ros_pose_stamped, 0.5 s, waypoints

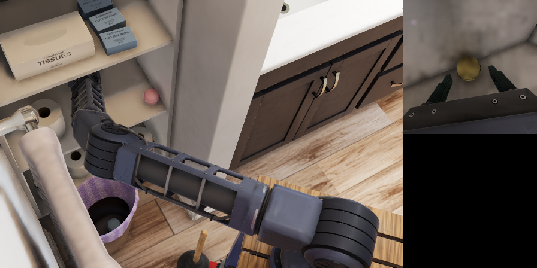R 989 -659 533, 44 -70 -55, -84 -55 3, 82. Camera 420 340 2010, 5 -51 -86, -96 -26 10
pose: {position: {x: 0.9890, y: -0.6592, z: 0.5333}, orientation: {x: 0.779, y: -0.414, z: 0.410, w: 0.234}}
gripper: {position: 0.0815}

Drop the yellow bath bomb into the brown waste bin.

pose: {position: {x: 1.0013, y: -0.6789, z: 0.5180}, orientation: {x: 0.773, y: -0.423, z: 0.415, w: 0.226}}
